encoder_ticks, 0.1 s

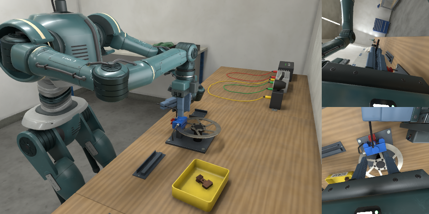R joints 80 8 -79 79 -102 97 81, 480 15 117, 1 0 -100, 20 98 0, 44. L joints 61 40 -88 80 -12 73 -21, 396 44 114, -42 -91 1, -1 -1 -100, 3. Torso joints 388. Base. Camera 659 -777 476, -29 87 -39, 95 32 0
2957,2144,1144,2950,888,3153,2967,44,2740,2502,1042,2961,1906,2876,1804,3,388,0,0,2048

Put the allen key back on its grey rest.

2957,2141,1144,2945,888,3153,2966,44,2736,2512,1045,2962,1909,2870,1802,0,388,0,0,2048
